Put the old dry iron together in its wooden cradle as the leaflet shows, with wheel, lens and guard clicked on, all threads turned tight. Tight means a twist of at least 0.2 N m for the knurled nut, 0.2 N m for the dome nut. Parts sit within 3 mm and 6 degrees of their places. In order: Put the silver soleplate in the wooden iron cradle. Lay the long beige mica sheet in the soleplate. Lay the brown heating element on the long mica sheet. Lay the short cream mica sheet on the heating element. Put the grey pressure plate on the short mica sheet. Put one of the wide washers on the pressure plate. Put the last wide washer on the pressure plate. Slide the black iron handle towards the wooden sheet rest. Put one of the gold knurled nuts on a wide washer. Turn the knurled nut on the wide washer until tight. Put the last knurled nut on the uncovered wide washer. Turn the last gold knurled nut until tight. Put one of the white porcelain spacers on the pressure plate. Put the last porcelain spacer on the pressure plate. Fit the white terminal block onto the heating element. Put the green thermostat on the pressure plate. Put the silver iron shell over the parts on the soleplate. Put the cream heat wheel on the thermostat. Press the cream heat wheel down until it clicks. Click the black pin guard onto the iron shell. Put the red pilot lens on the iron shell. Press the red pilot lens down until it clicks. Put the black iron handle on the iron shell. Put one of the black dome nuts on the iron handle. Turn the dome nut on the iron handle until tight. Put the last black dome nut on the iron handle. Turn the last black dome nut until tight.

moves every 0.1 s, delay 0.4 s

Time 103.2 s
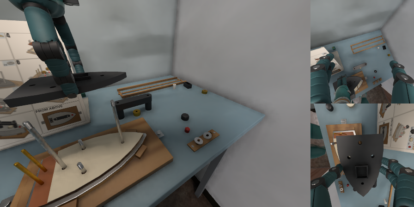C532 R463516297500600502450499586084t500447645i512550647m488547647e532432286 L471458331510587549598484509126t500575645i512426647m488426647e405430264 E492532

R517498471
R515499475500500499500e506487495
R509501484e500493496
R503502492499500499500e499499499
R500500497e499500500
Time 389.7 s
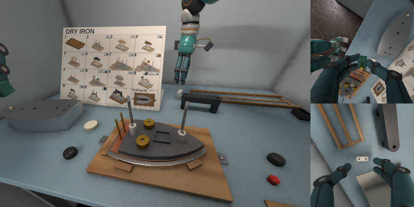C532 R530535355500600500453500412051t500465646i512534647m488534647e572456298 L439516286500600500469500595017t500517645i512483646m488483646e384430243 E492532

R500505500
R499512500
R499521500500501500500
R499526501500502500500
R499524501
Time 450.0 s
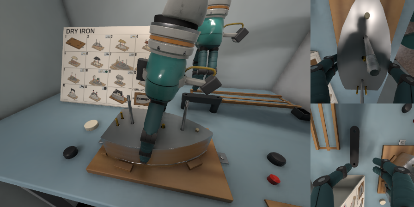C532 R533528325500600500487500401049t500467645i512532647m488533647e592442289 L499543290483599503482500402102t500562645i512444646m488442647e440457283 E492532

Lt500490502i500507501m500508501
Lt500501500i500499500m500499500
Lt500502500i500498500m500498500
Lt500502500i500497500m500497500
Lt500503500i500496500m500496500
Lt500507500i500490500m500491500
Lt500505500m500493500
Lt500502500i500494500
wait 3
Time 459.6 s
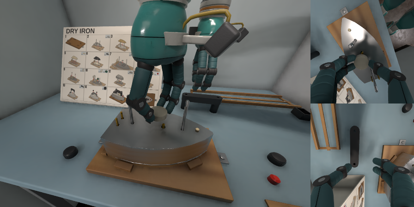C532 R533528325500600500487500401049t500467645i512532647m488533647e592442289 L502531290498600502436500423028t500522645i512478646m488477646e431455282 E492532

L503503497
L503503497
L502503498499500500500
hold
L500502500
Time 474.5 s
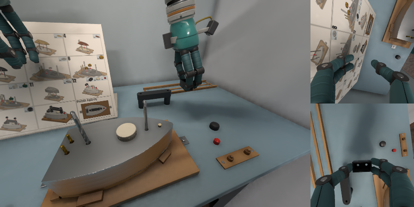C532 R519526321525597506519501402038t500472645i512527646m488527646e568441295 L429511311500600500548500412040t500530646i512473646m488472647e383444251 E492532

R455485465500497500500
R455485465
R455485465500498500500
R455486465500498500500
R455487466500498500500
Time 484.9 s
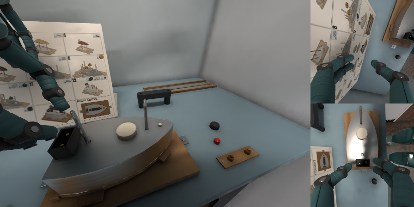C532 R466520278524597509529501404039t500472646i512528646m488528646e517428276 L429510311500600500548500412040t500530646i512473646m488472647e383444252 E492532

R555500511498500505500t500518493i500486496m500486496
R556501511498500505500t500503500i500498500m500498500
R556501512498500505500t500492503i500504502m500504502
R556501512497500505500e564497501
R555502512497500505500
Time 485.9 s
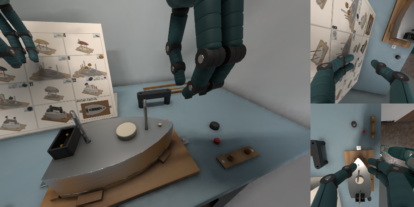C532 R519515289506600502530500405025t500478646i512521647m488521646e579418282 L429510311500600500548500412040t500530646i512473646m488472647e383444251 E492532

R512545503e500518512
R505545501500500500500
R501538500
R500528499
R500516500
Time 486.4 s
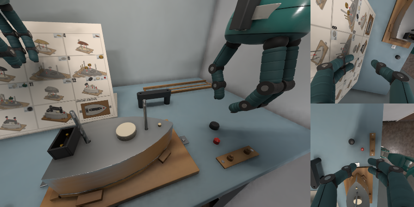C532 R536530292500600500531500405026t500478646i512521647m488521646e596428281 L429511311500600500548500412040t500530646i512473646m488472647e383444251 E492532

R500507500
R500502500
hold
hold
hold
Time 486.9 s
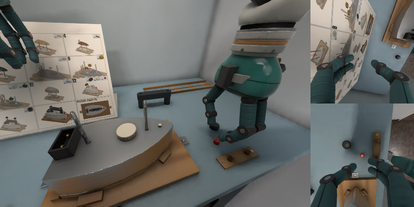C532 R537543292500600500530500405026t500478646i512521647m488521646e592436287 L429511311500600500548500412040t500530646i512473646m488472647e383444251 E492532

R503506502
R506513503
R507519503
R506521502
R503517501e503516505
R501511501e504514503
Re503508501
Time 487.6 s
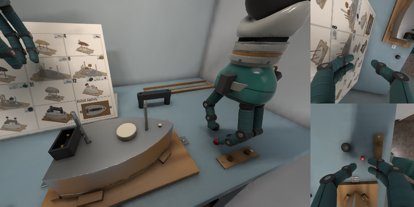C532 R539548293500600500530500405026t500478646i512521647m488521646e593439288 L429511311500600500548500412040t500530646i512473646m488472647e383444251 E492532

hold
R500501499
hold
Rt500504500i500496500m500496500
Rt500505500i500495500m500495500
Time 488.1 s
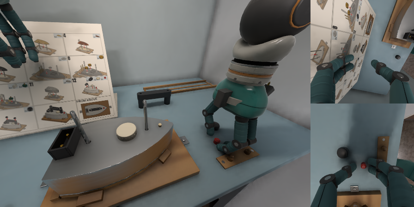C532 R540553294500600500530500405026t500478646i512521647m488521646e594445289 L429510311500600500548500412040t500530646i512473646m488472647e383444251 E492532

Rt500505500i500495500
Rt500505500i500495500m500495500
Rt500505500i500495500m500495500
Rt500505500i500495500m500495500
Rt500505500i500495500m500495500
Rt500505500i500495500m500495500
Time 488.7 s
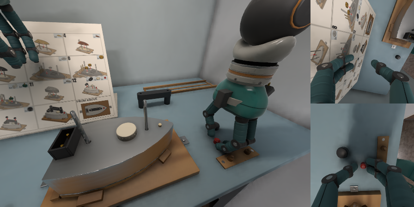C532 R540553294500600501530500405017t500482646i512516647m488517647e594445289 L429511311500600500548500412040t500530646i512473646m488472647e383444251 E492532

Rt500505500i500495500m500495500
R500501500t500500499i500494500m500500499
Rt500504498i500498498m500497498
Rt500508496i500496497m500494497
Rt500512495i500494497m500492497
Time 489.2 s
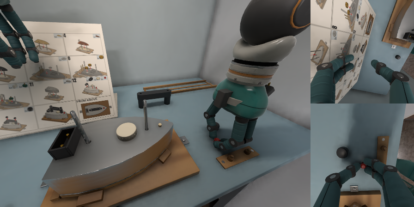C532 R540553294500600501530501405005t500488646i512510647m488511647e594444289 L429511311500600500548500412040t500530646i512473646m488472647e383444251 E492532

Rt500510496i500494498
Ri500494498
R500497500
R500493500m500492497
R495486499i500494497
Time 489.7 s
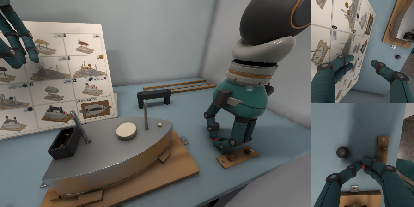C532 R540553294500600500530500405002t500490645i512508646m488510646e594445289 L429511311500600500548500412040t500530646i512473646m488472647e383444251 E492532

R487479498500498500500
R476474497499495500500
R463471495499492500500e473481504
R456471493500491500500
R454472493500490500500
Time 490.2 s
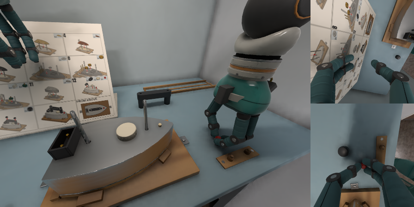C532 R538549294500600500530500405002t500490645i512508646m488510646e594441288 L429510311500600500548500412040t500530646i512473646m488472647e383444251 E492532

R456475493499491500500
R458476494500492500500
R465484494500493500500
R473494495
R484504497500498500500e481500502
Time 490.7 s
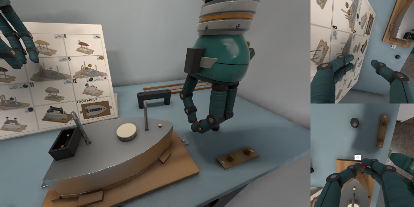C532 R517534290500600500545500411002t500490645i512508646m488510646e577433291 L429511311500600500548500412040t500530646i512473646m488472647e383445251 E492532

R494510499e489503502
R499509500
hold
hold
hold
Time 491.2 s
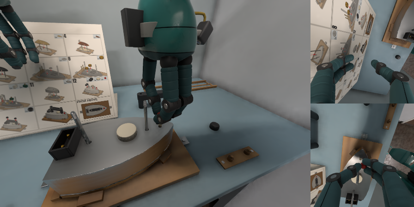C532 R502529288501600500553499415002t500490645i512508646m488510646e565432292 L429511311500600500548500412040t500530646i512473646m488472647e383444252 E492532

hold
R501501501
R501503503
R501504504
R501504504
R501503504
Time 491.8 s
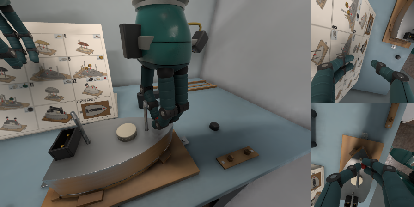C532 R502531288501600500553499415002t500490645i512508646m488510646e565433292 L429511311500600500548500412040t500530646i512473646m488472647e383444251 E492532

R501503503
R501503502
R500503501
R500503500
R500503500
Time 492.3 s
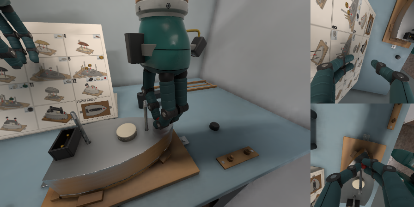C532 R503533290501600500553499415002t500490645i512508646m488510646e565435293 L429511311500600500548500412040t500530646i512473646m488472647e383445251 E492532

R500503500
R500503500
hold
hold
Ri500495498
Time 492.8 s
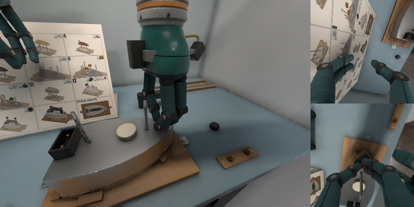C532 R503535290501600500553499415002t500490645i512508646m488510646e565436293 L429511311500600500548500412040t500530646i512473646m488472647e383444251 E492532

Rt500504498i500498499m500496498
Rt500499500i500501500m500501500
Rt500498500i500501500m500502500
Rt500497500i500503500m500503500
Rt500497500i500504500m500504500
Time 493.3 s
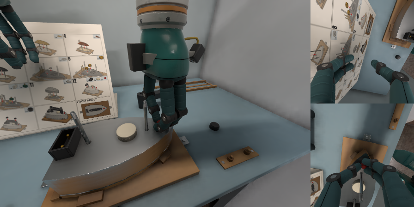C532 R503535290501600500553499415002t500490645i512508646m488510646e565436294 L429511311500600500548500412040t500530646i512473646m488472647e383444251 E492532

Rt500495500i500507500m500506500
hold
Rt500497500m500502500
hold
hold
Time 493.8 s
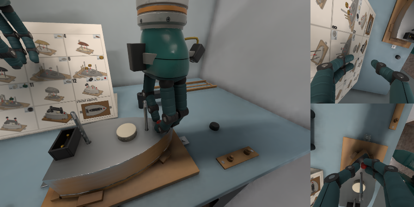C532 R503535290501600500553499415011t500485645i512513646m488515646e565436294 L429511311500600500548500412040t500530646i512473646m488472647e383444251 E492532

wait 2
R500497500
R500493500
R502491496
R505494491
R506497489
R506500491
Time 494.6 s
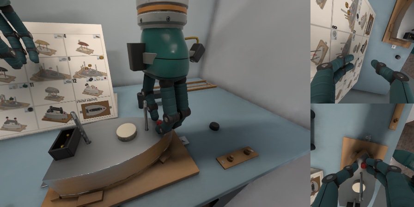C532 R503534290501600500553499415017t500482645i512517646m488517646e565435293 L429511311500600500548500412040t500530646i512473646m488472647e383444251 E492532

R504501495
R501501498
hold
hold
hold
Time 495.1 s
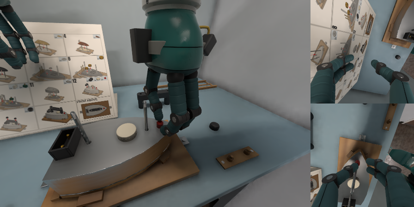C532 R505532286500600500553500415018t500482645i512517646m488517646e567433292 L429511311500600500548500412040t500530646i512473646m488472647e383444251 E492532

hold
R501505499
R501508499
R502507499
Rt500500501
hold
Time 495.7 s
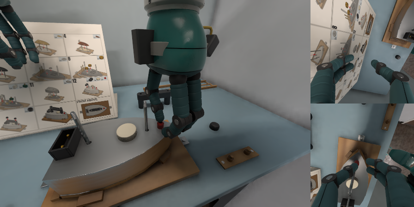C532 R505533286500600500553500415018t500482645i512517646m488517646e567434292 L429511311500600500548500412040t500530646i512473646m488472647e383444251 E492532

hold
R503509498
R504512497
Rt500499502
hold
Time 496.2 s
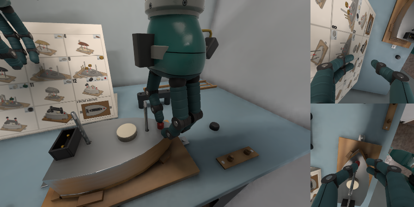C532 R505533286500600501553501415018t500482645i512517646m488517646e567434292 L429511311500600500548500412040t500530646i512473646m488472647e383445252 E492532

hold
Rt500498503
hold
R505514497
R505516497t500497503
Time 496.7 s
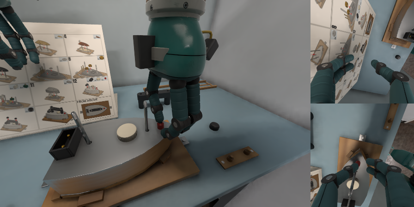C532 R505533287499600502553502415017t500483644i512517646m488517646e567434293 L429511311500600500548500412040t500530646i512473646m488472647e384445252 E492532

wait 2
R506517496t500495503
Rt500495504
Rt500494504
R507517496t500493504
hold
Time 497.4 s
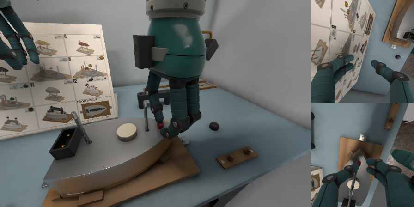C532 R505534287498600503553504415015t500484644i512517646m488517646e567434293 L429511311500600500548500412040t500530646i512473646m488472647e384445252 E492532

hold
R506518496t500492504
R506519496t500492505
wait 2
Rt500491505
hold
Rt500490505
hold
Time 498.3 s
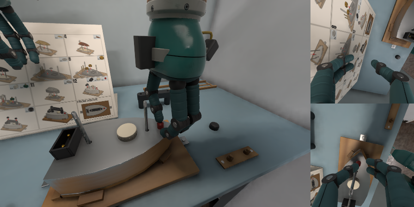C532 R505534287498600503553504415016t500484645i512517646m488517646e568434293 L429511311500600500548500412040t500530646i512473646m488472647e383445252 E492532

hold
R506519495
Rt500490505
R506519495
hold
Rt500491505
hold
Rt500492505
R507519496
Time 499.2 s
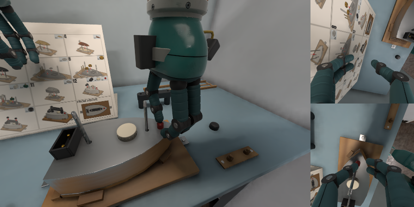C532 R505533287498600504553504415018t500482645i512517646m488517646e568434293 L429511311500600500548500412040t500530646i512473646m488472647e383445252 E492532

hold
Rt500493504
hold
Rt500494504
hold
R507518497
R504509498t500495503
R501499499e495498500
R500492501t500497502
R499485501
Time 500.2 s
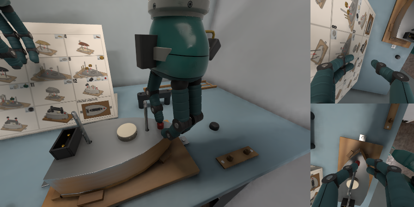C532 R505533286498600504553504415018t500482646i512517646m488517646e568434293 L429511311500600500548500412040t500530646i512473646m488472647e383445252 E492532

R499483500t500503498
R500486500t500504497
R501493500
hold
hold
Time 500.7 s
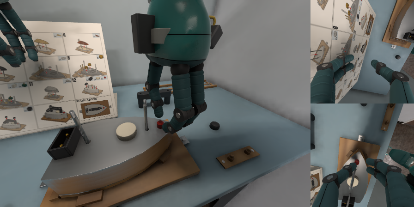C532 R505528286500600500553500415022t500477649i512517646m488517646e568429291 L429510311500600500548501412040t500530646i512473646m488472647e383444251 E492532

hold
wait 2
R500502500
R500503500
hold
hold
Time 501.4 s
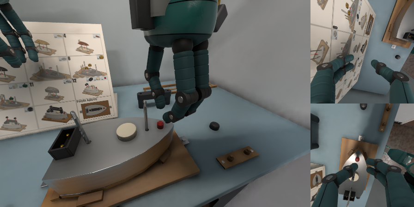C532 R506525286501600500553500415018t500481646i512517646m488517646e569429290 L429510311500600500548500412040t500530646i512473646m488472647e383444251 E492532

hold
R499502507500501500500t500492500i500509500m500509500
R497504517500503500500t500489500i500511500m500511500
R495506531500505500500t500491500
R493508543500507500500
R492509551500509500500
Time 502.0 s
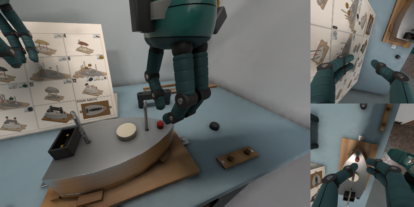C532 R506525286501600500553500415019t500481646i512517646m488517646e569429290 L429510311500600500548500412040t500530646i512473646m488472647e383444251 E492532

R492509554501511500500
R491509555501511500500e484518507
R491509554501511500500e481519507
R492508549501509500500e482520506
R494507542501507501500e483520506
